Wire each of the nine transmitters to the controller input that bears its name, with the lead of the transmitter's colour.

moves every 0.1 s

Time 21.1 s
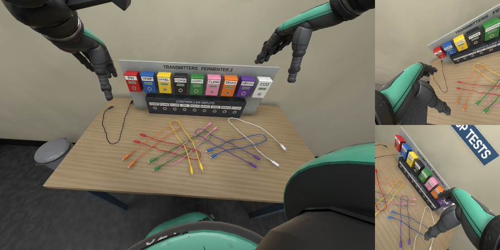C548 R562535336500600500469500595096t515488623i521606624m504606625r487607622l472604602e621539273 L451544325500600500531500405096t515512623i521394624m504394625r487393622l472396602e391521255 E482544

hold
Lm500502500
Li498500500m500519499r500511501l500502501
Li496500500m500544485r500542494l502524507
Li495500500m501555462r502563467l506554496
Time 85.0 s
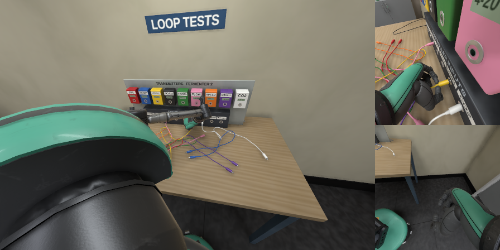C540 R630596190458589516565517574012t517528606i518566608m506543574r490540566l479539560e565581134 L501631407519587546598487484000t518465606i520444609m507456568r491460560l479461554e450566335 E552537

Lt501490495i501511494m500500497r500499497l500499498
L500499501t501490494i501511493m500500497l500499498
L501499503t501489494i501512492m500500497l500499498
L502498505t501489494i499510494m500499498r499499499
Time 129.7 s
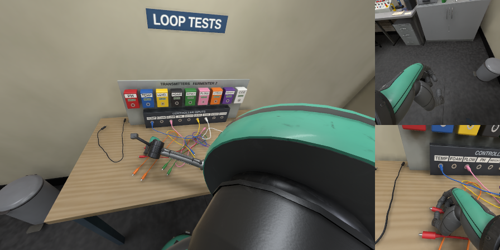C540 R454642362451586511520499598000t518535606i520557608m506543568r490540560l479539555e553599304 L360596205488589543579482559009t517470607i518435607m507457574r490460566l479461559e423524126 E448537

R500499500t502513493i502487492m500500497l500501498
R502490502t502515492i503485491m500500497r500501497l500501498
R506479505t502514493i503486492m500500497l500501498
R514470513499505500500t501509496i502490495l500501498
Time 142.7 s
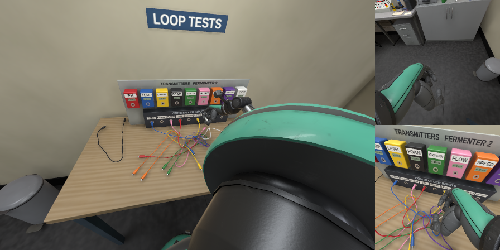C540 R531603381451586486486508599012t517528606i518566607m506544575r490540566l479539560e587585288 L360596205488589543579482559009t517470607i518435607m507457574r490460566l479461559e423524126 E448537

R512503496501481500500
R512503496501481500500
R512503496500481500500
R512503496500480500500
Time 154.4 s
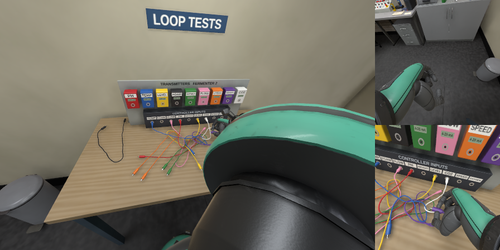C540 R546623381456589490495509600001t518535606i519557607m507545563r490543555l478542551e597574282 L360596205488589543579482559009t517470607i518435607m507457574r490460566l479461559e423524126 E448537

R489500506499519500500
R489500506499519500500t501507497
R489501506499520499500
R488501507500520499500
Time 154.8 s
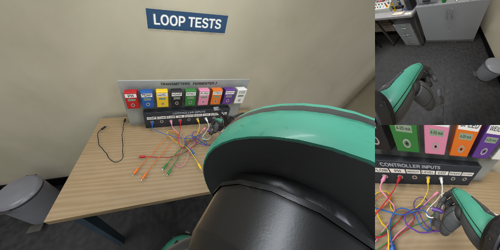C540 R541623384455589502523510597001t518535606i519557607m507545563r490543555l478542551e595578282 L360596205488589543579482559009t517470607i518435607m507457574r490460566l479461559e423524126 E448537

R488500507500520500500
R489500506499520500500
R489501506499520500500
R488501507499520500500t501508497i502492496
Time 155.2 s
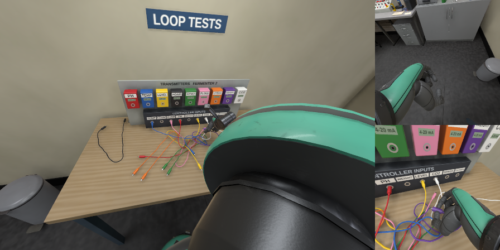C540 R536624387457589514550510586001t518535606i519557607m507545563r490543555l478542551e588585285 L360596205488589543579482559009t517470607i518435607m507457574r490460566l479461559e423524126 E448537

R488501507499520500500t501507497i502493496e483512516
R488501508499519500500
R488502508499519500500
R487501508499520500500t500508497i500492496
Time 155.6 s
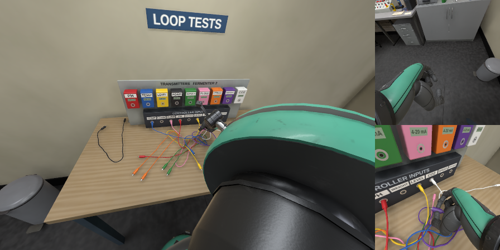C540 R531624391463590524572511569001t518535606i520557608m507545563r490543555l478542551e581590291 L360596205488589543579482559009t517470607i518435607m507457574r490460566l479461559e423524126 E448537

R488502508499520500500
R487502508499519500500
R487502509499519500500e475506522
R487502510499520500500
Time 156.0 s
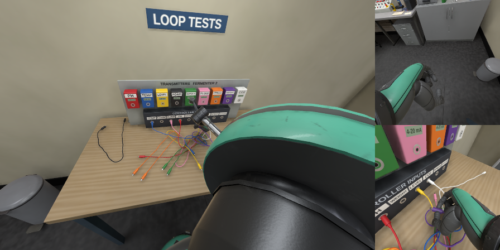C540 R525625394471590533588512545001t517535606i518557608m507545563r490543555l478542551e570594299 L360596205488589543579482559009t517470607i518435607m507457574r490460566l479461559e423524126 E448537

R487503510499520500500
R486503511499519500500
R485503512499519501500
R484505515499516501500
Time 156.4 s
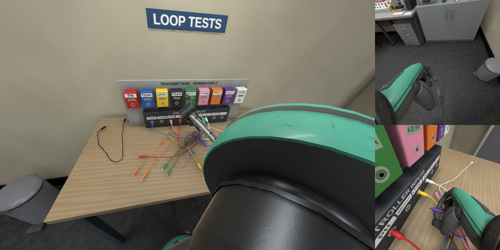C540 R520627399481590538597513519001t517535606i518557608m507545563r490543555l478542551e556595308 L360596205488589543579482559009t517470607i518435607m507457574r490460566l479461559e423524126 E448537

R481508520499509500500
R483509522500503500500
R488509520500501500500t501509496i502491495
R494507513t501511495i502489494
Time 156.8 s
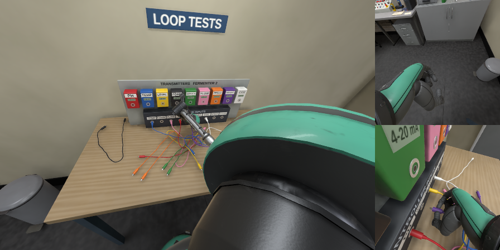C540 R514630408483591538598513513001t517535606i519557608m507545563r490543555l478542551e545593315 L360596205488589543579482559009t517470607i518435607m507457574r490460566l479461559e423524126 E448537

R497503506t502512494i503488493
hold
Rt501508496i502492495
hold
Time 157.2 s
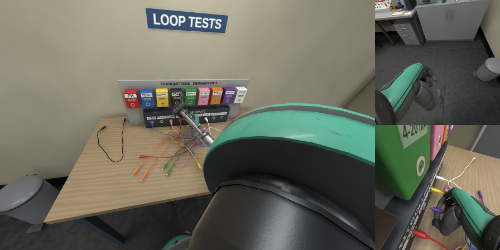C540 R513631408483591539598513514001t518535606i519557608m507545563r490543555l478542551e543593316 L360596205488589543579482559009t517470607i518435607m507457574r490460566l479461559e423524126 E448537

R500500501
R500500504501501500500
R500500506502502500500
R499500506
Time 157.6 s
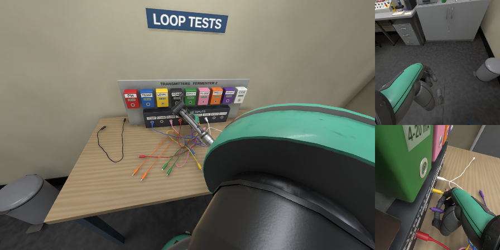C540 R513631410484590540598512512001t517535606i519557608m507545563r490543555l478542551e542593317 L360596205488589543579482559009t517470607i518435607m507457574r490460566l479461559e423524126 E448537

R499500506
R499500506
R499499506
R499500505
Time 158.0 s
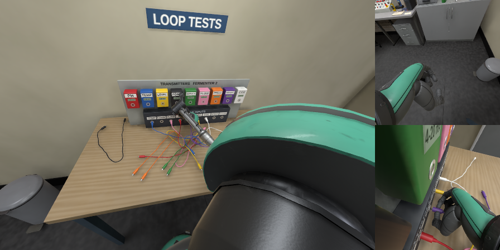C540 R512631412484590540598512512001t517535606i519557608m507545563r490543555l478542551e541592318 L360596205488589543579482559009t517470607i518435607m507457574r490460566l479461559e423524126 E448537

R499499505t502509496i501491495
Rt502511495i501489494
Rt503512494i502488493
Rt503514492i503487492
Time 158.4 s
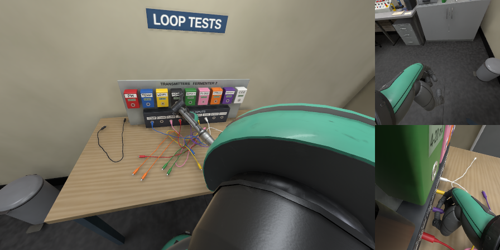C540 R512631413484590540598512512001t517535606i519557608m507545563r490543555l478542551e540591319 L360596205488589543579482559009t517470607i518435607m507457574r490460566l479461559e423524127 E448537

Rt503516491i503485491
R500500502502501501500t503517490i503484489e503499501
R499500502506501501500i503484490
R499500503508501501500
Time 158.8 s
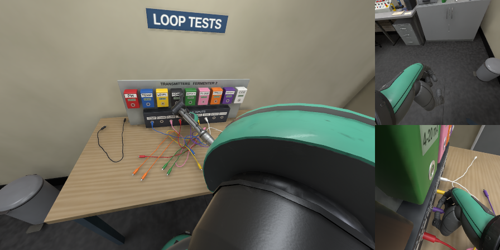C540 R512631414483588544599513512000t517535606i519557608m507545563r490543555l478542551e541591318 L360596205488589543579482559009t517470607i518435607m507457574r490460566l479461559e423524126 E448537

R499499505507501501500
R498498506
R497498506502500500500
R497498506
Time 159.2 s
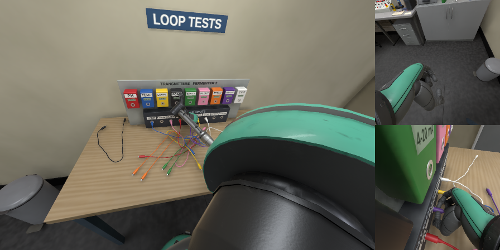C540 R511631415484585549599512511000t516536605i519557608m507545563r490543555l478542551e541592318 L360596205488589543579482559009t517470607i518435607m507457574r490460566l479461559e423524126 E448537

R497498506
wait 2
R498498505
hold
Rt506516492i503483489
R499499503t505512494i502486491
